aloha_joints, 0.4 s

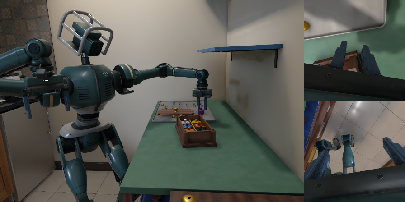R joints 115 62 -86 114 -68 109 -125, 372 -272 270, 0 0 -100, 0 -100 0, 110. L joints 64 100 -69 91 94 -86 -76, 314 602 100, 0 0 -100, 92 38 0, 31. Torso joints 311. Base. Camera 1141 -403 443, -78 58 -22, 60 79 -5
[1.119, 1.748, -1.198, 1.585, 1.649, -1.498, -1.328, 0.28, 2.002, 1.087, -1.498, 1.983, -1.189, 1.897, -2.174, 1.00, 0.311, 0.000, 0.000, 0.000]

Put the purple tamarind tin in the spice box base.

[1.130, 1.874, -1.338, 1.383, 1.728, -1.412, -1.429, 0.28, 2.005, 1.085, -1.497, 1.980, -1.186, 1.900, -2.174, 1.00, 0.309, 0.000, 0.000, 0.000]
